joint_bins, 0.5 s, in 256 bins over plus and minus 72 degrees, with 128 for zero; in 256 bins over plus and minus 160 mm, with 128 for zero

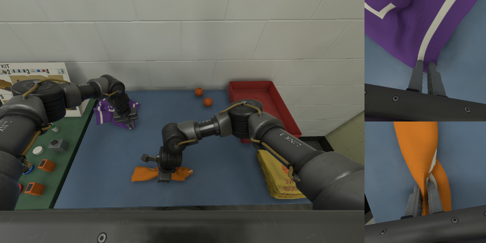R joints 64 -5 -105 96 -63 -29 93, 322 95 819, -1 26 -97, 100 2 0, 11. L joints 74 25 -107 60 -63 -2 -38, 595 287 814, 1 0 -100, 25 -97 0, 10. Torso joints 824. Base. Head 0 54. Camera 123 0 1510, 58 0 -81, 0 -100 0

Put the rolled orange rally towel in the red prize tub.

134 129 133 136 121 131 137 11 129 131 127 140 128 125 138 23 128 128 128 128 128 128
